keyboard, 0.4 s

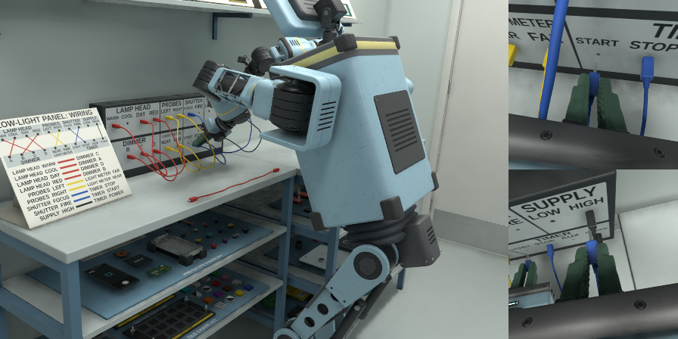R -69 257 1884, -50 78 37, 59 0 81, 11. L -189 405 1765, -70 65 29, 56 26 79, 11. Base. Camera 1338, 1 27 96, 100 -5 0

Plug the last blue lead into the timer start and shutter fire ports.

R> x11 L> a3 r1 w1 x11
